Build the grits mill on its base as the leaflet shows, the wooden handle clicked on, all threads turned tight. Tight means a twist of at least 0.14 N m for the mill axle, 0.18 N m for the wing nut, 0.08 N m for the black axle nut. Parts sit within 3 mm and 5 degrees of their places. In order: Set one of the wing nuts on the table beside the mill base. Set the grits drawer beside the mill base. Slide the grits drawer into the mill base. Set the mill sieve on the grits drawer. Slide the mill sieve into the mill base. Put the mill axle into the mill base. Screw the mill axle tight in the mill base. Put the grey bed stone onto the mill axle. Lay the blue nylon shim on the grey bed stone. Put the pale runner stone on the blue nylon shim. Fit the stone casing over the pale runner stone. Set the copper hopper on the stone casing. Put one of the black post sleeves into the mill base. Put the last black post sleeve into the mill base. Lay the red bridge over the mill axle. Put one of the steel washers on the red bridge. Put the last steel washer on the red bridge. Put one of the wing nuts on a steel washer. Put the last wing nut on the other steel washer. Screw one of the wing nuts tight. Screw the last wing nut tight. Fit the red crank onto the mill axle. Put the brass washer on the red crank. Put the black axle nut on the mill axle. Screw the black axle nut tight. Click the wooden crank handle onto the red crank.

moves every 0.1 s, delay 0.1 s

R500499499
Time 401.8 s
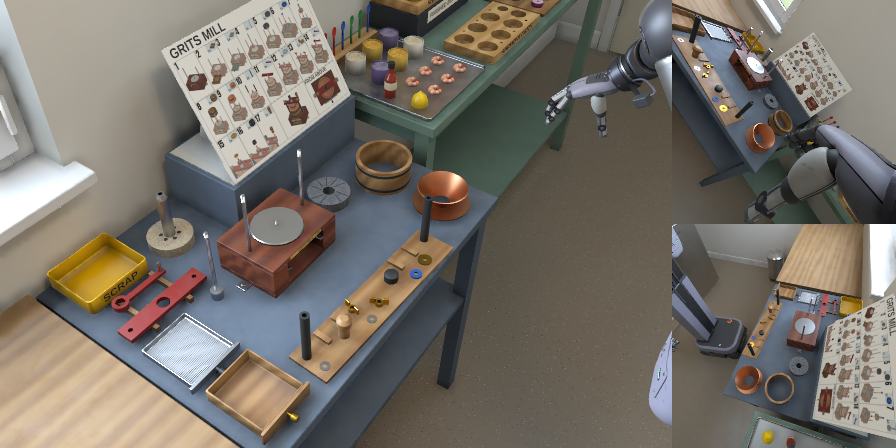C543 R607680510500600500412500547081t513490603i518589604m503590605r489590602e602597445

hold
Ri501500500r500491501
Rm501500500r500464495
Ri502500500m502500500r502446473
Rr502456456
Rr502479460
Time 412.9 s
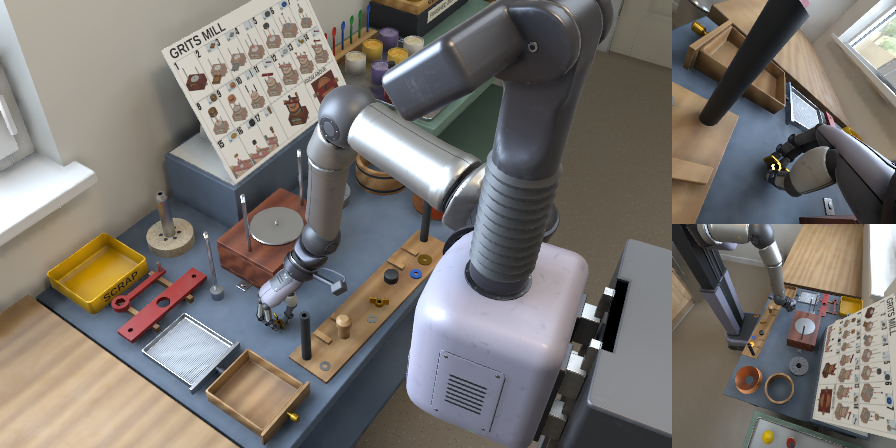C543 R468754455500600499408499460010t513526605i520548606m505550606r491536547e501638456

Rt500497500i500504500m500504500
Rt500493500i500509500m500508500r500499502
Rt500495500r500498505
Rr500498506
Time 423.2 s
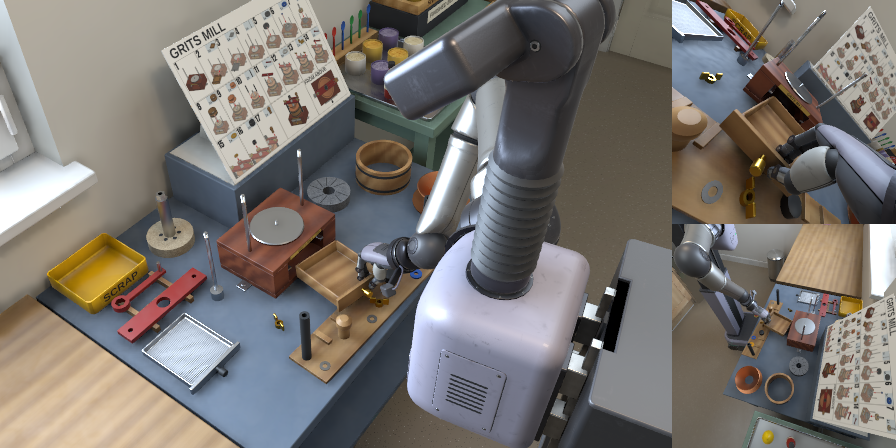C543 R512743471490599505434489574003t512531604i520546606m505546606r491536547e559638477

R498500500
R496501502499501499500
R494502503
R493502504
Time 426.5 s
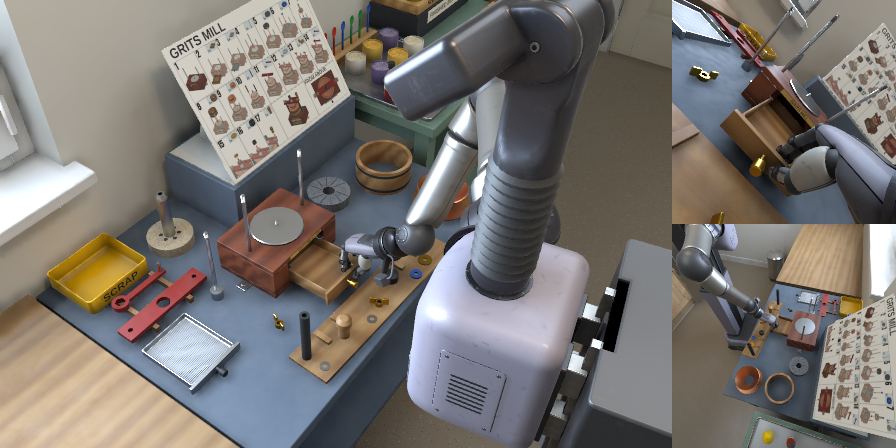C543 R504747481485599506422485561003t512531604i520546606m505546606r491536547e560641478

R485503511502500503500e498511501
R484503511502500503500e493508502
R485502511502500502500e491507501
R486502509502500502500t504533481i496480489m498481488e491505502
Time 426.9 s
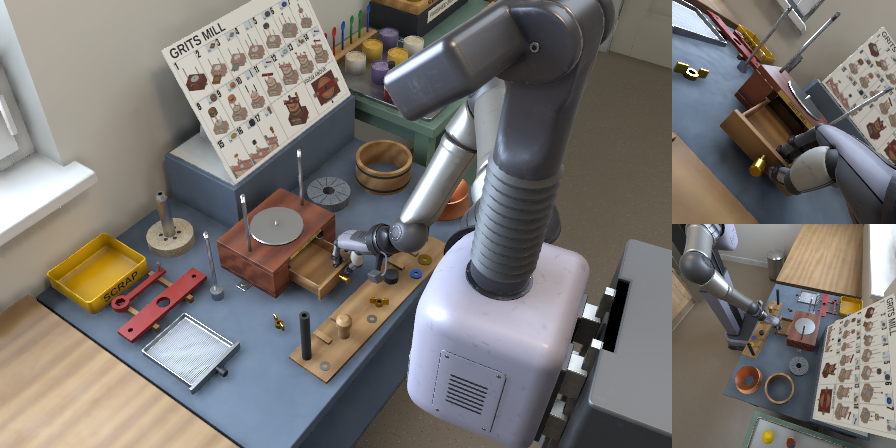C543 R499749485482598508422481559003t512531604i520546606m505546606r491536547e559644478

R490501506t501513496i499493498m500493497e493505500
Rt500499500i500501500m500501500e496503500
Rt500498500i500502500m499502500
Rt500498499i500503499m500503499
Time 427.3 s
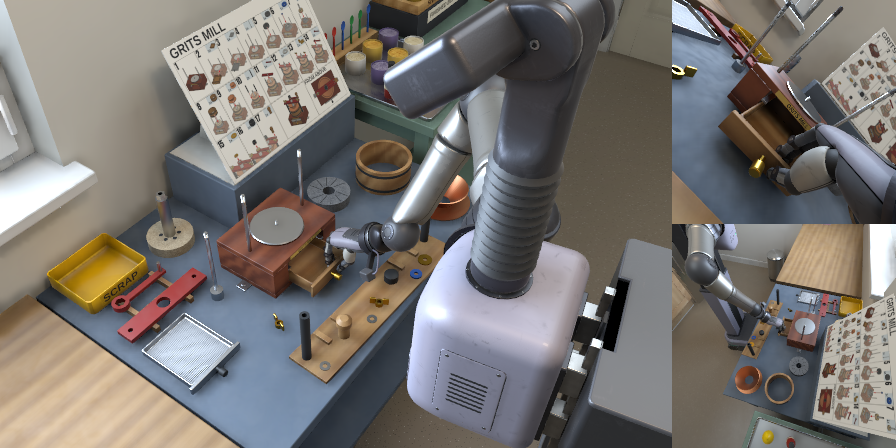C543 R496749488480598509422479559006t512529604i520547606m506547606r491536547e556645478

Rt500497499i500504499m500504499
Rt500494500i500508500m500508500r500499504
Ri500506500m500506500
Rt500498501r500499505
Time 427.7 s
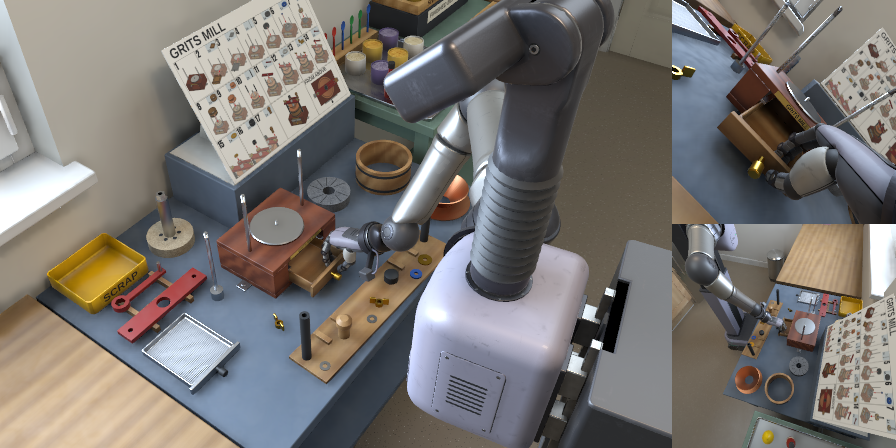C543 R495749488480598509422479559014t512525604i520552605m506552605r491536548e556645478

Rr500499504
R500498499r500499504
R500491499
R501483498
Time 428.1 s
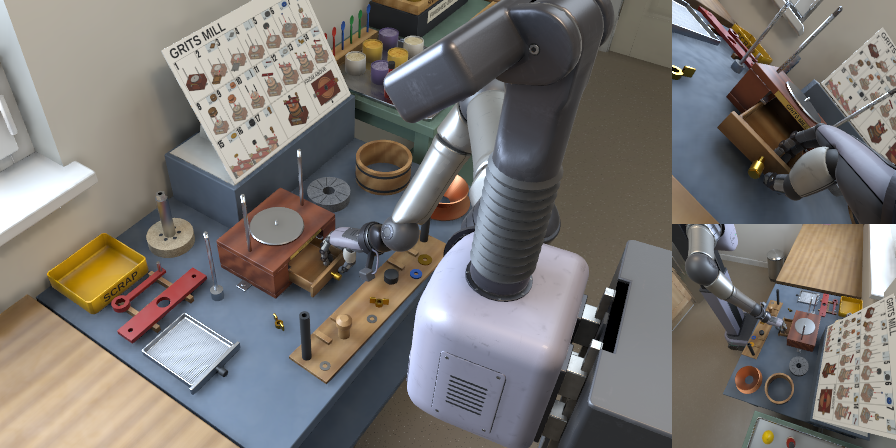C543 R496749488480598509422479559020t512523605i520556605m506556605r491534554e556645478

R503480493502500501500
R508482486503500502500
R514490477506500504500
R519497470507500505500e524514497
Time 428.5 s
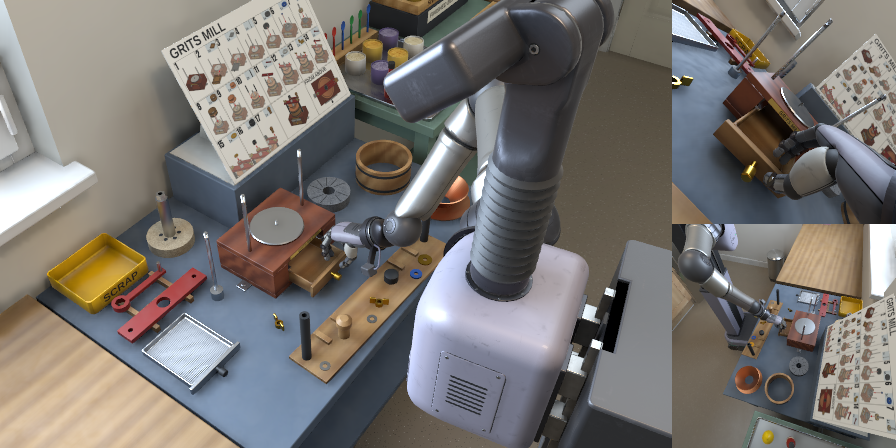C543 R496744486480597510422477558020t512523605i520556605m506556605r491534555e560642478

R520504469508500506500
R519509472507500505500
R513515481505500504500
R506519490
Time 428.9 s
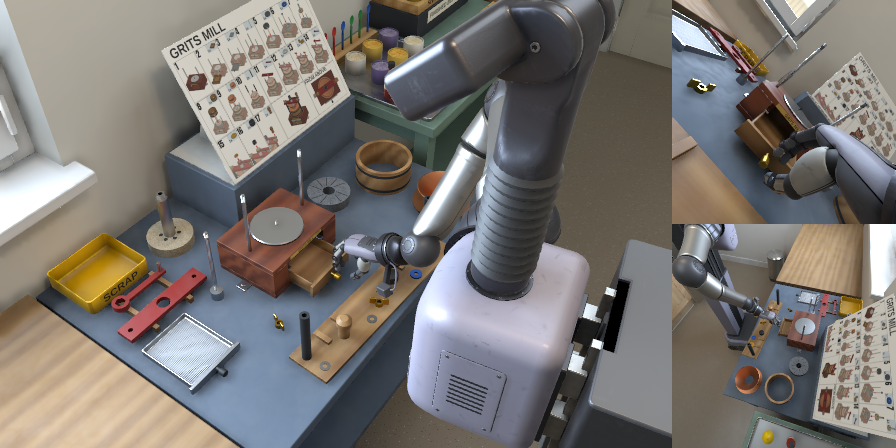C543 R502744478474595518424469556020t512523605i520556605m506556605r491534555e567647477

R495517499
R486512506
R480506512
R477502515
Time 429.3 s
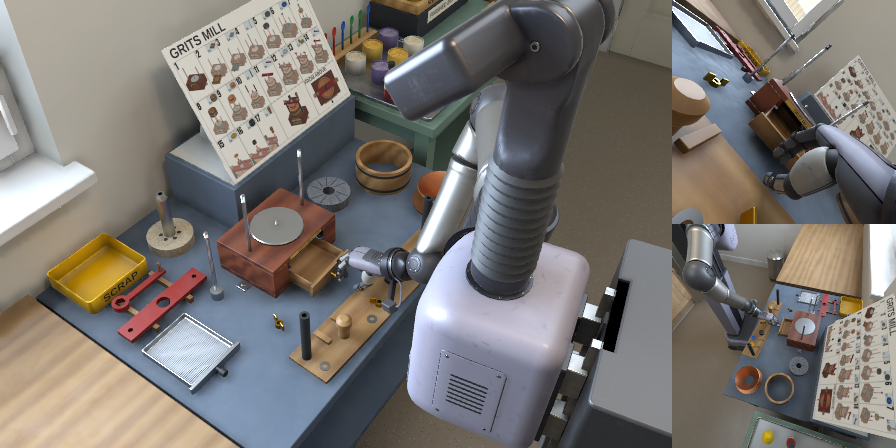C543 R502750476472594520424466555020t512523605i520556605m506556605r491534555e560651478

R475501517
R474501518i500503501
R478501516i501505502m500504502
R482501512m500504502
